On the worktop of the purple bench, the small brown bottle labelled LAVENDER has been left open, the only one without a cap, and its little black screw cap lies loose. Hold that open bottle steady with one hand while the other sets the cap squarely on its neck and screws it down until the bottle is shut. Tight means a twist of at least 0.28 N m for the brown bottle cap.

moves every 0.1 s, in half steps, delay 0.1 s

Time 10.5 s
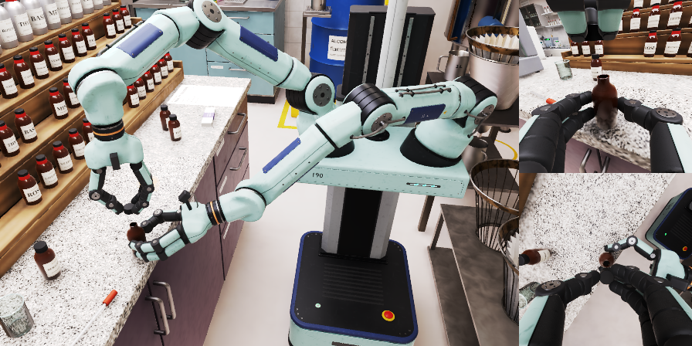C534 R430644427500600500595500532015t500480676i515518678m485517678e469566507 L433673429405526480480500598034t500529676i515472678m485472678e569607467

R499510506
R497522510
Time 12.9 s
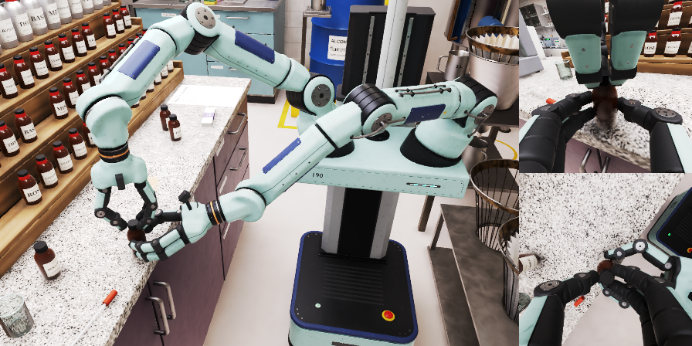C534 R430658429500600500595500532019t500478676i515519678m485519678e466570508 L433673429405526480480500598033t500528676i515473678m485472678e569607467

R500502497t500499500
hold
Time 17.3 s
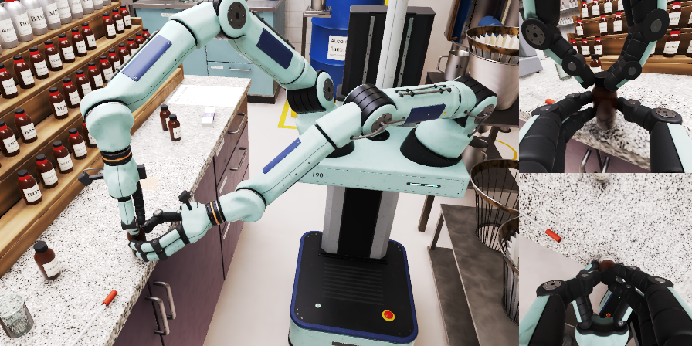C534 R431659428500600500485500599012t500482676i515519677m485515677e485559492 L433673430405525481480501598033t500528676i515473678m485472678e569608467

R500500500500548500500
R502500499500538500500i500489496
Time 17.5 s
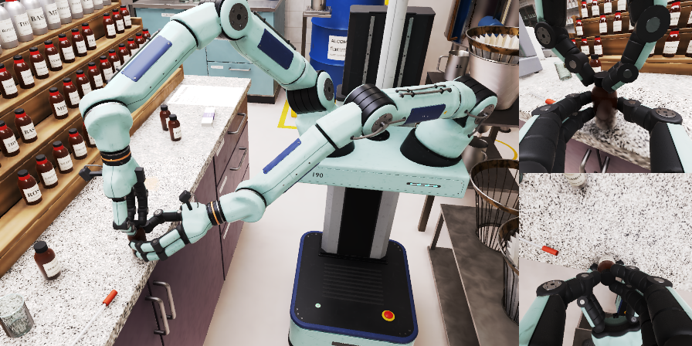C534 R431659428500600500508500600012t500482676i515517677m485517677e486559491 L433673430405525481481501598033t500527676i515472678m485472678e570607466

R502500499500524500500
Lt500482494i500518494m500518494
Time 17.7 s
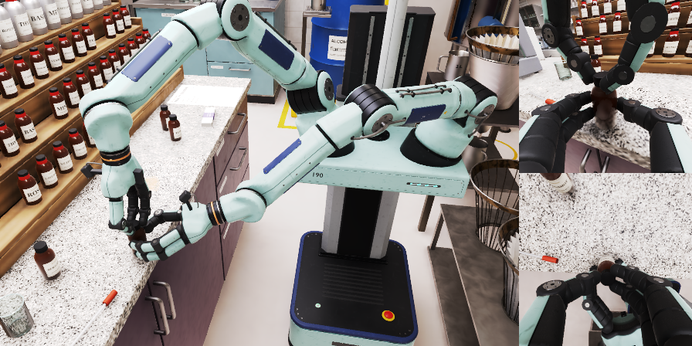C534 R431659428500600500522500598012t500482676i515517677m485517677e486559490 L433673430405525481481501598033t500527676i515472678m485471678e570607466

Ri500491496m500483494
hold
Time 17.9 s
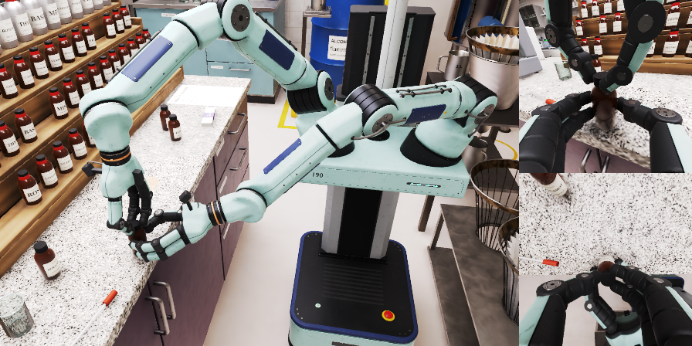C534 R431659428500600500526500597013t500482676i515516677m485518678e487559490 L433673430405525481481500598033t500527676i515472678m485471678e570607466

Rt500514494i500493497m500486495 Lt500485495i500514495m500515495
Rt500506498i500497499m500495498 Lt500494499i500505499m500506499
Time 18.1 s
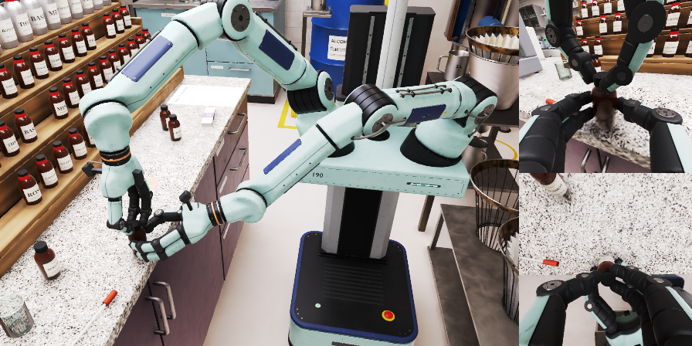C534 R431659428500600500526500597013t500482676i515516677m485518678e487559490 L433673430405525481481500598033t500527676i515472678m485471678e570607466

Rt500499500i500500501m500501500 Lt500501500i500499500m500499500
Ri500501500
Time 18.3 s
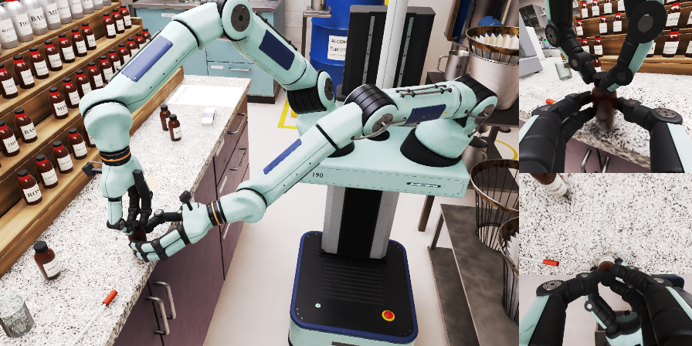C534 R431659428500600500526500597013t500482676i515516677m485519678e487559490 L433673430405525481481500598033t500528676i515472678m485471678e570607466

Lt500501500i500499500m500499500
Rt500500499i500502500m500500499 L497502500
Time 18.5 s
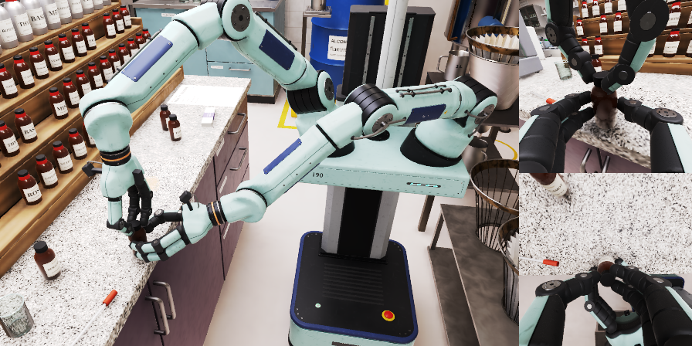C534 R431659428500600500526500597016t500480676i515516677m485520678e487559490 L433674429405526481480500598036t500529676i515471679m485470679e570607466

Rt500498500i500504500m500502500 Lt500502500i500498500m500498500
Rt500493500i500509501m500507500 Lt500507500i500493500m500494500
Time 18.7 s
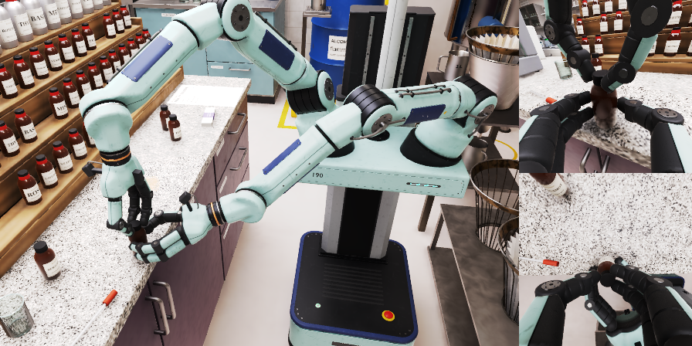C534 R431659428500600500526500597016t500480676i515517677m485521678e487559490 L433674429405526481480500598037t500530676i515470679m485469679e569608467

Rt500489500i500513501m500509500 Lt500512500i500491499m500491499
Rt500492501m500507500 Lt500509500i500493499m500494499
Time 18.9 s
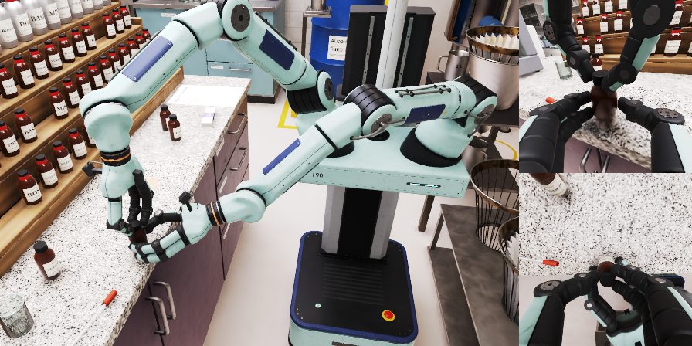C534 R431659428500600500526500596021t500478676i515520677m485522678e487559490 L433674429405526480480500598041t500532676i515468679m485468679e569608467

Ri500505500m500503500 Lt500504500
Li500499500
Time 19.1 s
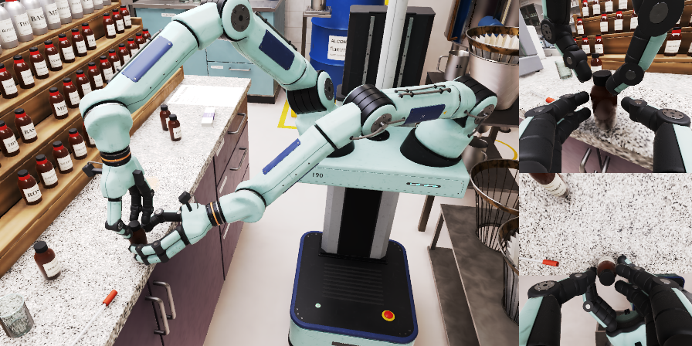C534 R431659428500600500526500596035t500471676i515528678m485528678e487559490 L433674429405526480480500598054t500539676i515463678m485462678e569608467

R500498500t500498500i500502500m500502500 L503500500t500502500i500498500m500498500
R500484500t500495500i500505500m500505500 L515496503t500505500i500495500m500495500
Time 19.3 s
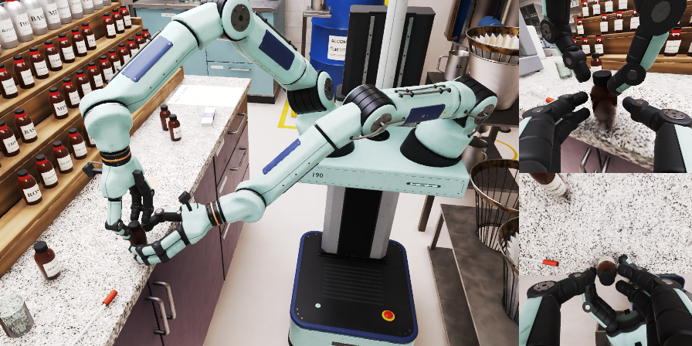C534 R431659428500600500526500596037t500470677i515529678m485529678e487559490 L433674429405526480480500598056t500540676i515462678m485462678e569608467

R501464502t500491500i500509500m500509500 L532490506t500509500i500491500m500491500
R506442505t500490500i500510500m500510500 L554478511502500499500t500511500i500489500m500489500
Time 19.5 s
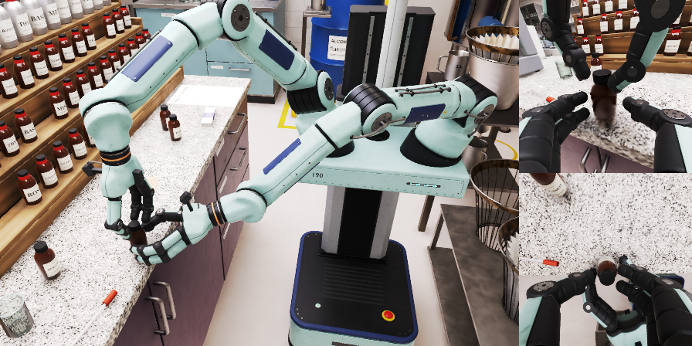C534 R431658428500600500526500596040t500468677i515530678m485530678e487559490 L434674430405526480480500598058t500541676i515460678m485460678e570606467

R511426511 L569474515502500496500
R518420517 L576468517501500489500e539406498
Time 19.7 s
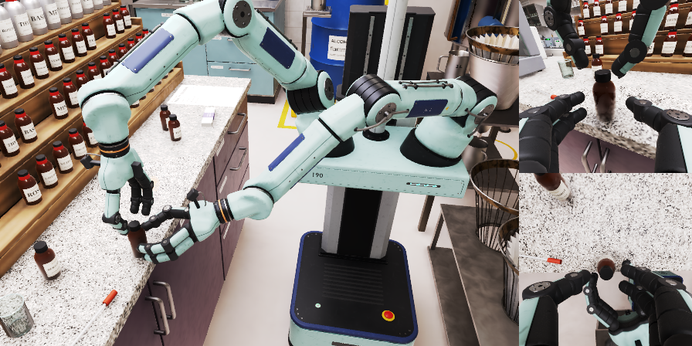C534 R431652428500600500526500596052t500462677i515536678m485536678e488557492 L439672431405526480480500598071t500548676i515454678m485454678e572599467

R523422523 L575464518502500483500e546406500
R529428531 L572458515505500481500
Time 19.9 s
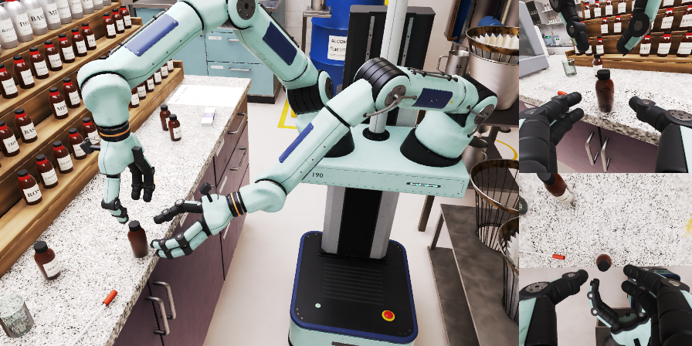C534 R433644430500600500526500597058t500459677i515540678m485540678e490553495 L447669432406529480479500598079t500552676i515450678m485450678e575589467

R534434534 L568458516506502478500
R533448533 L555462513504502482500
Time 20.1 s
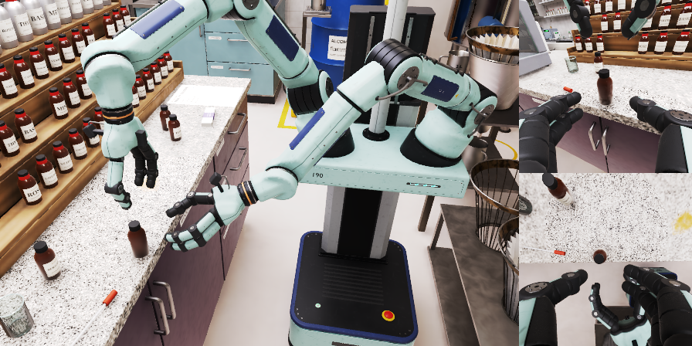C534 R436636433500600500526501597059t500458677i515540678m485540678e493549500 L455665434409536481479500598080t500552676i515450678m485450678e581579467

R527466525 L541470511502500486500
R515484513 L522484506503500490500
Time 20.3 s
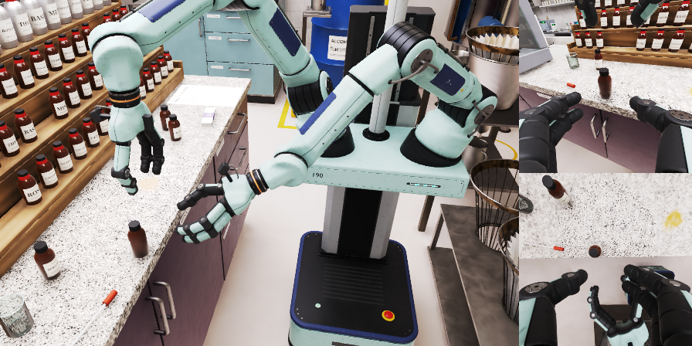C534 R440630437499600499526501596059t500458677i515540678m485540678e496545505 L462661435411542481480500598080t500552676i515450678m485450678e586572468

hold
hold
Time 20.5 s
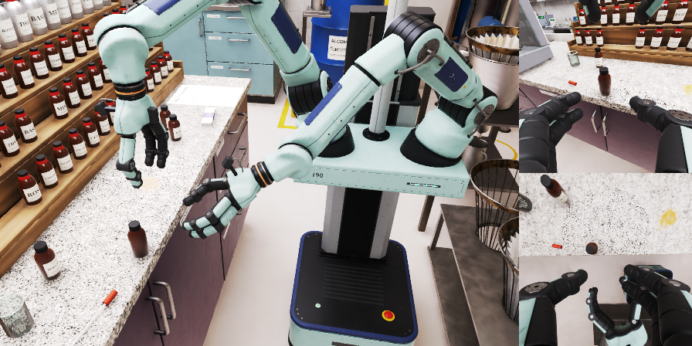C534 R441628439499600500526501596059t500458677i515540678m485540678e497543507 L465659436413545482480500598080t500552676i515450678m485450678e588568469

hold
hold
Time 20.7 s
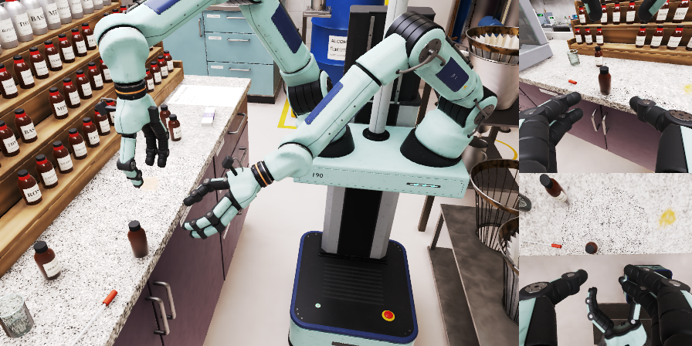C534 R441628439500600500526500596059t500458677i515540678m485540678e497543507 L465659436413545482480500598080t500552676i515450678m485450678e588568469

hold
R500500500
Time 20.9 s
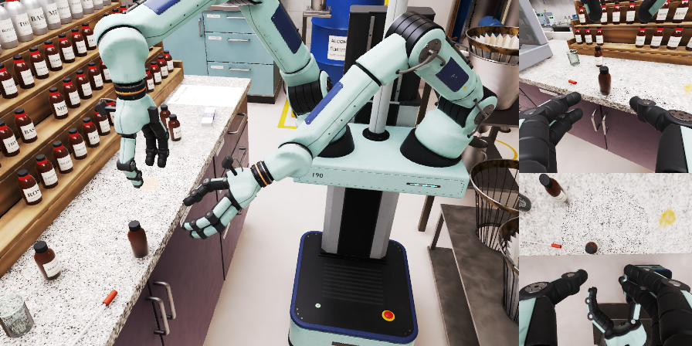C534 R441628439500600500526500596059t500458677i515540678m485540678e497543507 L465659436413546482480500598080t500552676i515450678m485450678e589568469

hold
hold
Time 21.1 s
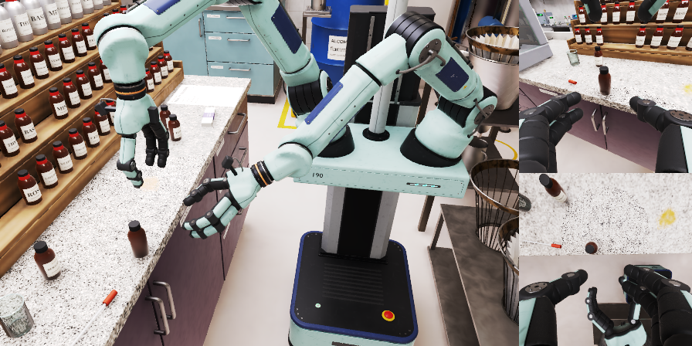C534 R441628439500600500526500596059t500458677i515540678m485540678e497543507 L465659436413546482480500598080t500552676i515450678m485450678e589568469

hold
hold
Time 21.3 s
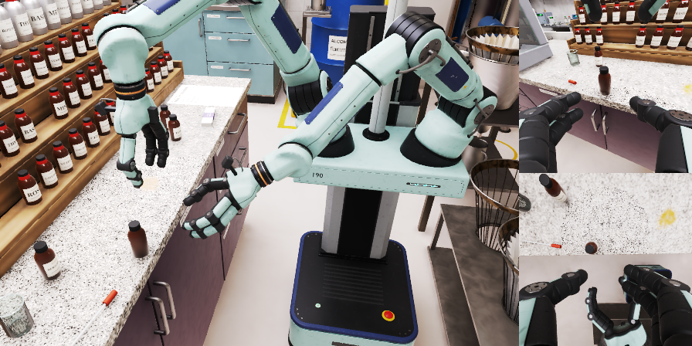C534 R441628439500600500526500596059t500458677i515540678m485540678e497543507 L465659436413546482480500598080t500552676i515450678m485450678e589568469

hold
hold
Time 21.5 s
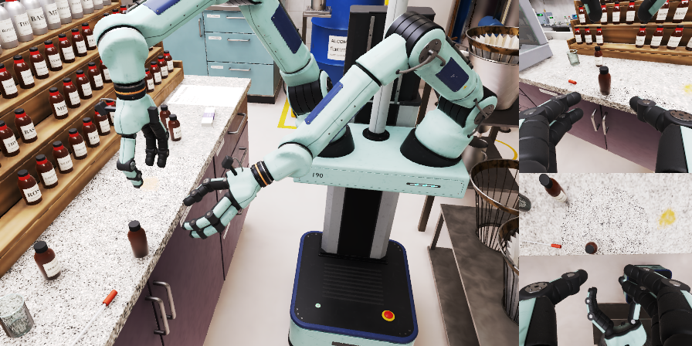C534 R441628439500600500526500596059t500458677i515540678m485540678e497543507 L464659436413546482480500598080t500552676i515450678m485450678e589568469

done
